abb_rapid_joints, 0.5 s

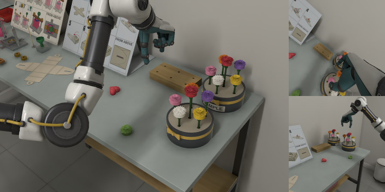R joints 45 54 93 44 -97 13, 517 -539 267, 0 0 -100, 97 -26 0, 40, tips 15 9 124, 15 85 125, 6 43 75, -10 40 66, -22 39 59. Torso joints 302. Base. Camera -220 -827 725, 72 32 -61, 37 -93 -5
MoveAbsJ [45.0,53.7,92.8,44.4,-96.7,13.1], vmax, fine, tool0;
g_MoveTo 39.9;
Set_thumb [14.9,9.1,124.4];
Set_index [15.2,84.6,125.1];
Set_middle [6.4,43.3,74.5];
Set_ring [-10.1,40.2,66.4];
Set_little [-21.5,39.2,59.4];
Set_torso [302.4];
Set_base [0.0,0.0,0.0];

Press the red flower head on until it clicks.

MoveAbsJ [44.0,52.5,94.7,43.7,-97.4,14.7], vmax, fine, tool0;
g_MoveTo 39.8;
Set_thumb [15.4,8.6,124.5];
Set_index [15.1,84.7,125.1];
Set_middle [6.4,43.2,74.5];
Set_ring [-10.1,40.2,66.5];
Set_little [-21.3,39.2,59.5];
Set_base [0.1,0.0,0.0];
